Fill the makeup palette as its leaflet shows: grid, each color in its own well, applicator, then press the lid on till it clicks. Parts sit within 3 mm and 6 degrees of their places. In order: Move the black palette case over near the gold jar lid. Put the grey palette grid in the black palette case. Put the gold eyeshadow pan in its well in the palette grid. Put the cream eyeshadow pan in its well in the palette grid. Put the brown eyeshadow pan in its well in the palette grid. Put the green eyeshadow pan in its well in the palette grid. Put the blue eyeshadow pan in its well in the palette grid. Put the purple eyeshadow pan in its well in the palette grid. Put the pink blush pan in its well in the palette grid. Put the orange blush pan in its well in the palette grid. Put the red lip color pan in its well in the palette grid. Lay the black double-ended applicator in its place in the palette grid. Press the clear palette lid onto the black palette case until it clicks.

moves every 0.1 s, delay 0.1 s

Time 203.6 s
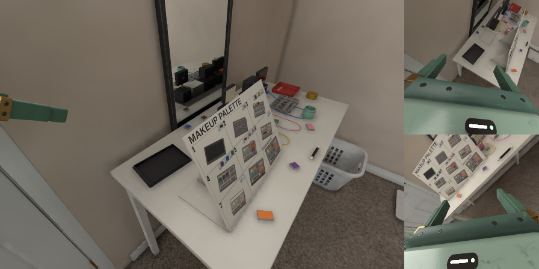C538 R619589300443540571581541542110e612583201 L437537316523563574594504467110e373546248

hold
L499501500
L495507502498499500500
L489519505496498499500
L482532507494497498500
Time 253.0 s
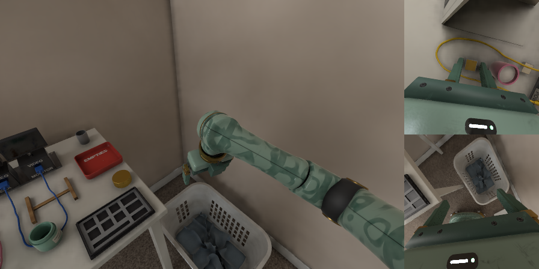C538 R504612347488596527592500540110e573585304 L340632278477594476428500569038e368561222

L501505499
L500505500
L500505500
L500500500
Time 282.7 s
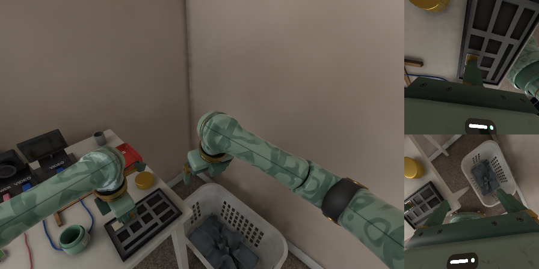C538 R504612347488596527592500540110e573585304 L449630320500600500567500425000e400578267

hold
L500499499
L501494500500500499500
L500488500502500498513
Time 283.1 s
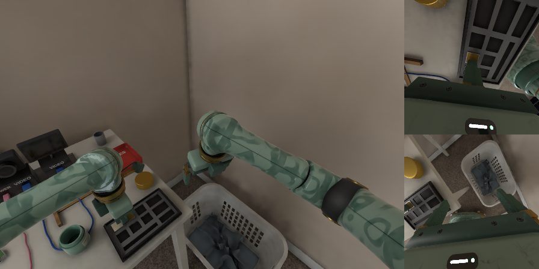C538 R504612347488596527592500540110e573585304 L448630320500600500567500425000e399577266

L496483496505500495500
L491481491507500492540
L488480488508500490537
L488480488509500490500
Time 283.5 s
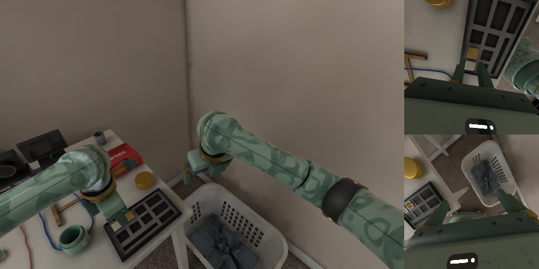C538 R504612347488596527592500540110e573585304 L446624318507600506567500425040e393576262

L491483491507500492500
L494488494505501495500
L497494497
L499498499500500499500
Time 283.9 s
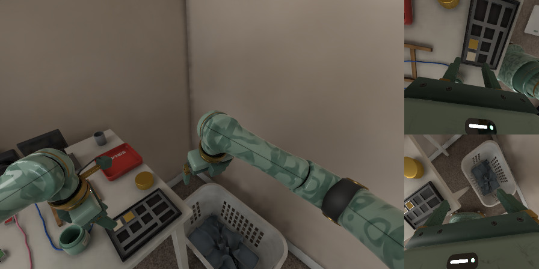C538 R504612347488596527592500540110e573585304 L442617314518597517566500425050e384575252

hold
hold
hold
L495491499501494500494
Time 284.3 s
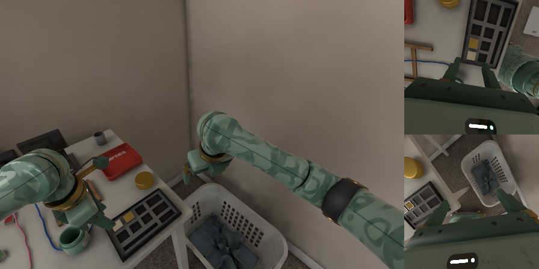C538 R504612347488596527592500540110e573585304 L442617314519597517566500425050e384575251

L489480500501488500500
L481467500501482500500
L477459500501477500500
L474455500501474500500
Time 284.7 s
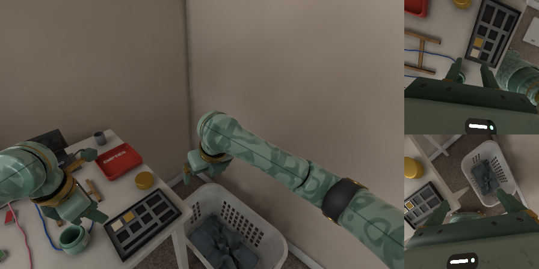C538 R504612347488596527592500540110e573585304 L437609314516597521578501437044e380570250

L473453499501473499500
L472453499501473499500
L472453499500474500500
L473453499500474500500
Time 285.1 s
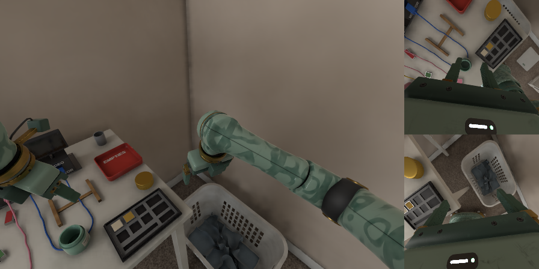C538 R504612347488596527592500540110e573585304 L425589314508596527596500472044e374556248

L473453499501473500500
L474455499501474500500
L475459499501476500500
L481469499500482500500
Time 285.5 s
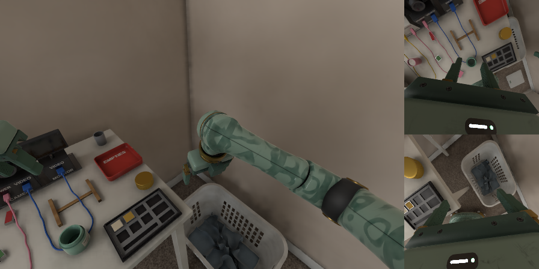C538 R504612347488596527592500540110e573585304 L414569314497596529599500510044e372542246

L488478499500488500500
L494489499500494500500
hold
hold
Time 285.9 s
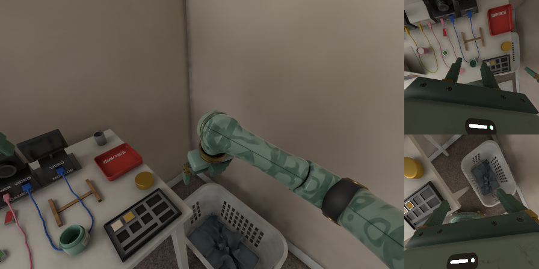C538 R504612347488596527592500540110e573585304 L408560314492596528595499530044e372535245

hold
hold
B499503500
B497506500
L499499499 B495509500
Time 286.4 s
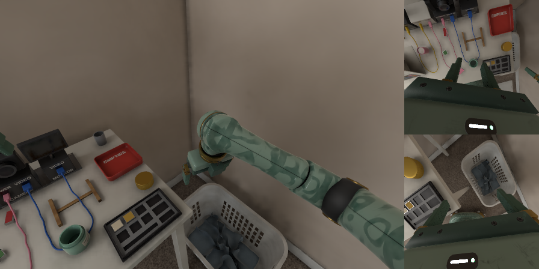C538 R504612347488596527592500540110e573585304 L408560314491596528595500530044e371535245

B494512500
B493515500
B491517500
B490520500
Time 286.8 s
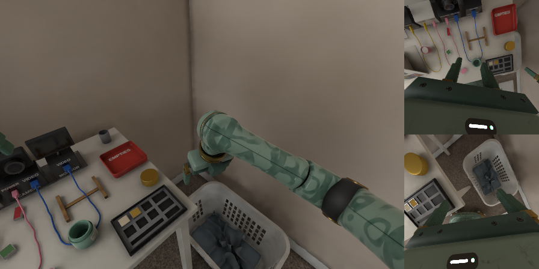C538 R504612347488596527592500540110e573585304 L408559314492596528595500530044e371535245

B488524500
B487527500
B486529500
B484531500
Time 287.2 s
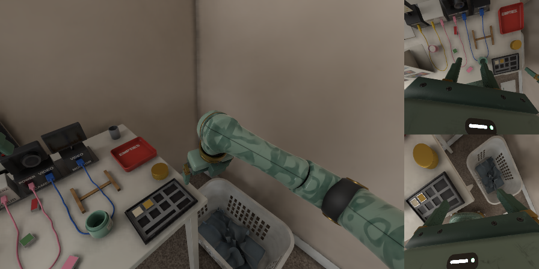C538 R504612347488596527592500540110e573585304 L408560314492596528595500530044e372535246

B483533500
B482536501
B481538501
B480540500
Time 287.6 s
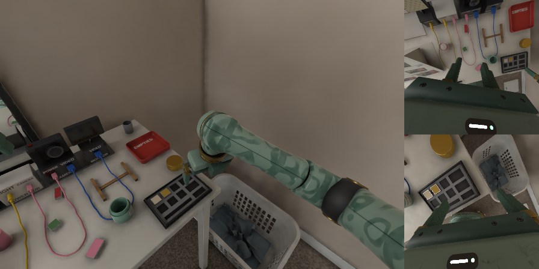C538 R504612347488596527592500540110e573585304 L408559314491596528595500530044e371535246

B479542500
B478544500
B477546500
B476547500
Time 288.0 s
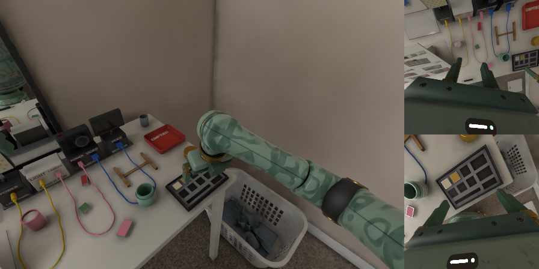C538 R504612347488596527592500540110e573585304 L408559314492596528595500530044e371535245

B476548501
B476549500
B475549500
B475550500
